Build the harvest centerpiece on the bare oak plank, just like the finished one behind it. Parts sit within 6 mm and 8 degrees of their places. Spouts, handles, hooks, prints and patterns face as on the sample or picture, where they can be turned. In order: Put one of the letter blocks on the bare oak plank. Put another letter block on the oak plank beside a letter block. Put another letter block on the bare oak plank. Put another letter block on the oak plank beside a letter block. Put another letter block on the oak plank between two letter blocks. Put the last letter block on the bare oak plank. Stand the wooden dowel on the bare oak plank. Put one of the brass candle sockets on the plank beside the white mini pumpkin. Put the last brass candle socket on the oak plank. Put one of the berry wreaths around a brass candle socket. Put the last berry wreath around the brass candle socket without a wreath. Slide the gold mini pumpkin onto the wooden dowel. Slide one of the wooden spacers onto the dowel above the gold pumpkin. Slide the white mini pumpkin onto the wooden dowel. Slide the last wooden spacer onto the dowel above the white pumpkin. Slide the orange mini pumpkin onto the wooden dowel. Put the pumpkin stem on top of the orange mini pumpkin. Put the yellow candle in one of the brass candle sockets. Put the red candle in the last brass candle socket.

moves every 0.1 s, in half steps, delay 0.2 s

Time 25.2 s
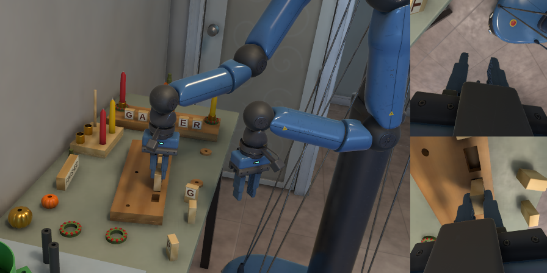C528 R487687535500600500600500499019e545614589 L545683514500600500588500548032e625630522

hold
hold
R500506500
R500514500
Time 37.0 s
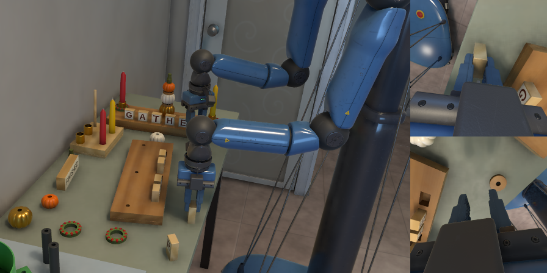C528 R510683605500600500582500558033e587632627 L512696513500600500400500496019e591631519

L500500500500500500494
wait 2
L500484502
L499470506
L489470523500502500500
L479472546
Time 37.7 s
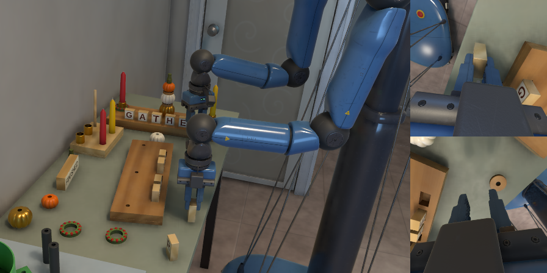C528 R510683605500600500582500558033e587632627 L512693513500600500400500496018e591631519

L466472570500502500500
L458472585502504498500
L455474591
L455476591502502500500
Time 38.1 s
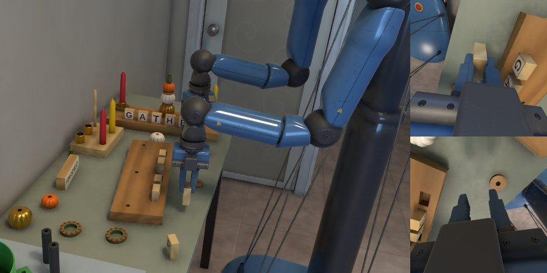C528 R510683605500600500582500558033e587632627 L506687525500600500400500498018e587631520

L457480579502504500500
L459484563
L466488540500502502500
L477494519
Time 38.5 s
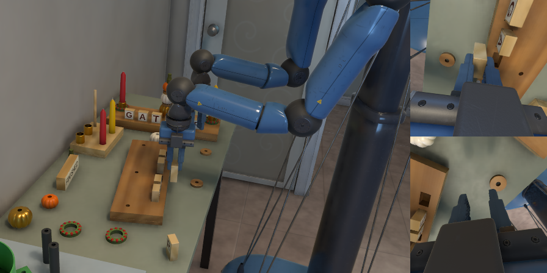C528 R510683605500600500582500558033e587632627 L496683544501600501400501501018e575627526

L487498504
hold
hold
L502500500
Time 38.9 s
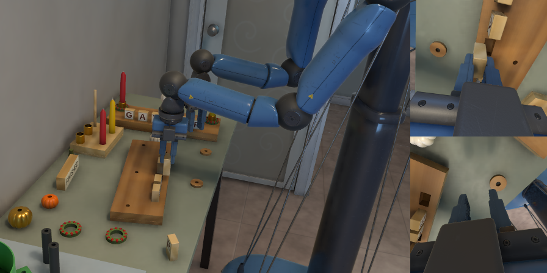C528 R510683605500600500582500558033e587632627 L492681548500600500400500501018e569625529

hold
hold
L486504500
L474510500
L476518501
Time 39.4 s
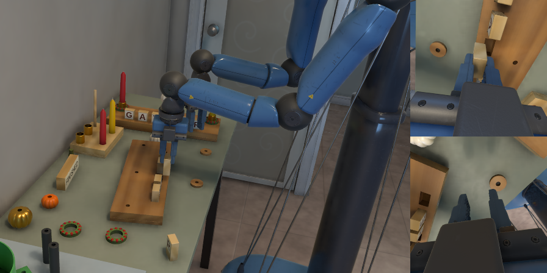C528 R510683605500600500582500558033e587632627 L492681548500600501400500501018e569625528

L484524500500500502500
L492522499
L498518500
L502514500
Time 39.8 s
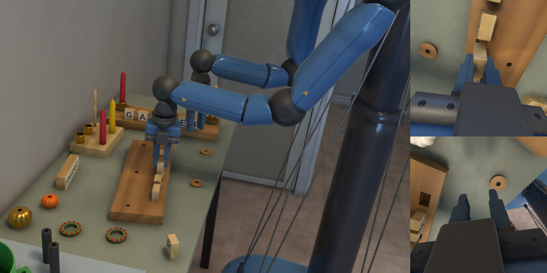C528 R510683605500600500582500558033e587632627 L487686548500600500400500501018e565623529

L502512500
L500508500
hold
hold
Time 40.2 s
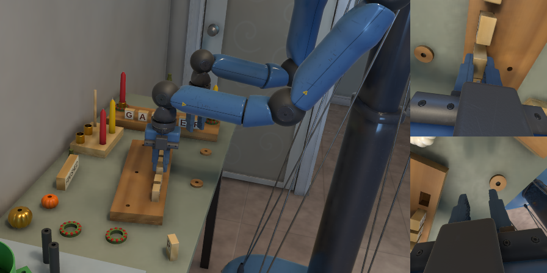C528 R510683605500600500582500558033e587632627 L487689548500600500400500501018e565623529

hold
L500506500
L502512500
L500512500
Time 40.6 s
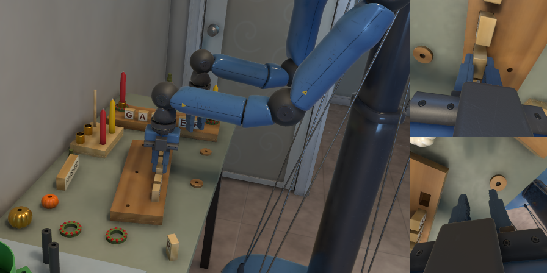C528 R510683605500600500582500558033e587632627 L487690548500600500400500501018e565623529

L500510500500500500514
L500506500
hold
hold
